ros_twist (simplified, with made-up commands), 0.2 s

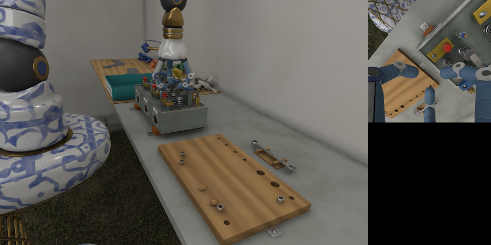R 442 82 156, 1 1 -100, 96 28 1, 38, tips 0 -28 132, 23 14 132, -23 14 133. Base. Camera 163 -577 354, 41 82 -41, 90 -43 4

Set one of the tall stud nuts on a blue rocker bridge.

twist: {linear: {x: -0.003, y: -0.004, z: 0.005}, angular: {x: -0.02, y: -0.02, z: 0.05}}
gripper: {position: 0.038}
thumb: {thumb_x: 0.000, thumb_y: 0.000, thumb_z: 0.000}
index: {index_x: 0.006, index_y: 0.000, index_z: 0.000}
middle: {middle_x: 0.000, middle_y: 0.000, middle_z: 0.000}
cmd_vel: {linear: {x: 0.000, y: 0.000}, angular: {z: 0.00}}
